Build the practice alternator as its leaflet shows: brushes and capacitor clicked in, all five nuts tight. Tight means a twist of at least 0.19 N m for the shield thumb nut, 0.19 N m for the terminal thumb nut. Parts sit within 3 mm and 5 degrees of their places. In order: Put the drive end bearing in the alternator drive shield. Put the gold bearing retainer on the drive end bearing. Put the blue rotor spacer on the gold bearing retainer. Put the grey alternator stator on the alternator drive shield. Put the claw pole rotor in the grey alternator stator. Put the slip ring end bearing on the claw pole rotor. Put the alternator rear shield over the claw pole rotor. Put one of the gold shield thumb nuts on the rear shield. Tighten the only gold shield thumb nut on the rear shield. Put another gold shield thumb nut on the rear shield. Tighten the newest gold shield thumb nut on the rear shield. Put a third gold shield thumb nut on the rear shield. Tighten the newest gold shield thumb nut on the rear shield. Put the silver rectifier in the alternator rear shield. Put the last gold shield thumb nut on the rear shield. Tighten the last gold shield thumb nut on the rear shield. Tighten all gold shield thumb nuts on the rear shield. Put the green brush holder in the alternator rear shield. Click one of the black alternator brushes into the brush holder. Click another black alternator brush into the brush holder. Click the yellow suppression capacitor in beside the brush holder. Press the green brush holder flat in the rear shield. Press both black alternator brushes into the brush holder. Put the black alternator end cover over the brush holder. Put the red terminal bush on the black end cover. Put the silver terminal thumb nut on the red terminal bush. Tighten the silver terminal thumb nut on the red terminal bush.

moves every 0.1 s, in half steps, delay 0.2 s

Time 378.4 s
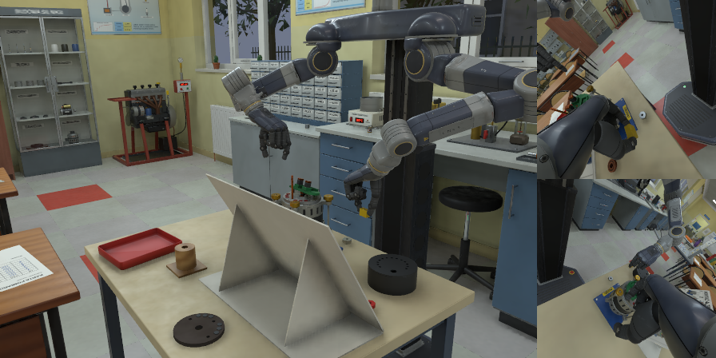C516 R499574567500600500579500439030t515516624i515577626m507544574r490540566l479540559e479542658 L558598524500600499555500417011t515472624i515437625m507456566r491460558l479460553e641525487

R462514563500562500500e560516592 L416452537
R469512554500552500500 L410464538500496500500
R478514540500538500500 L410472538500496500500m500499499r500499499l500499499
R488524523502522500500 L423480535500496502500
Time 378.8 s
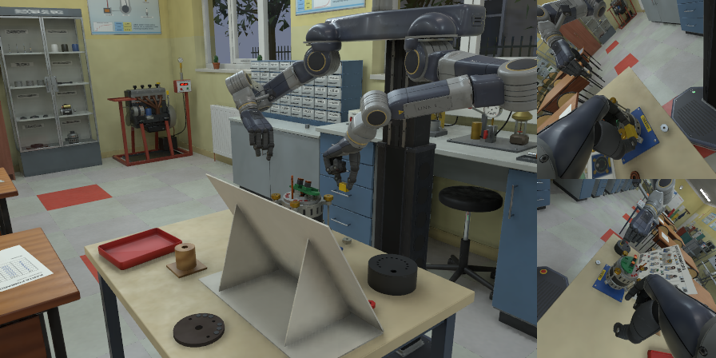C516 R492577580500600500546500411030t515516624i515577626m507544574r490540566l479540559e490545675 L544586530500600500557500418011t515472624i515437625m507456563r490459557l479459552e627521481

R495532512502510500500 L441490527e428494494
R500522504 L467510515
L485524507
L498518502
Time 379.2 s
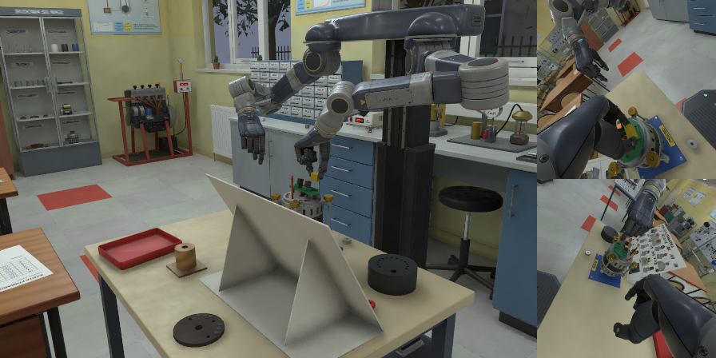C516 R488582586501600500527500404030t515516624i515577626m507544574r490540566l479540559e498549682 L527581538500600500559500419011t515472624i515437625m507455562r490458556l478458551e607520478

hold
L504500500
hold
hold
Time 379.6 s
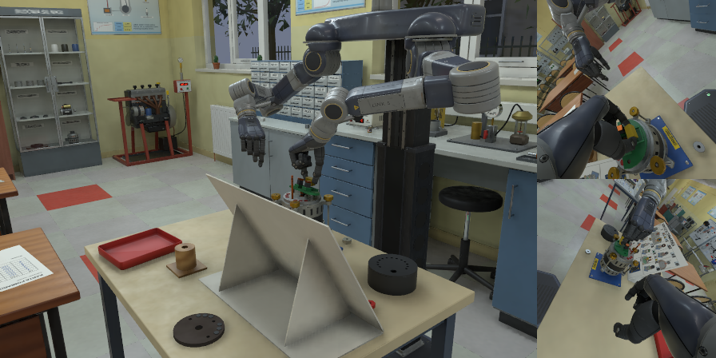C516 R488583586500600500527500404030t515516624i515577626m507544574r490540566l479540559e498549682 L525585538500600500559500419011t515472624i515437625m507455562r490458556l478458551e604522478

hold
L502500500
R502500500
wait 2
R504498500
hold
Rt500492500i500508500 L504486498500498500500
Rt500491500i500510500 L506464497
